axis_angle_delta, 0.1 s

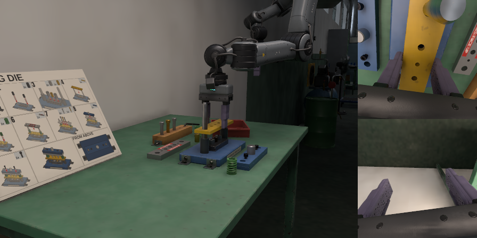R 244 -306 1067, 0 0 -100, 0 100 0, 94. L 318 543 950, 0 0 -100, 98 -21 0, 50. Base. Camera 139 1604 1160, 27 -95 -18, -96 -27 0

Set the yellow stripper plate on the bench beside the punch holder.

right position: 0.1 0.0 0.0
left position: 0.1 0.0 4.7; rotation: 0.91 0.26 0.33 0.3; gripper: 4.0
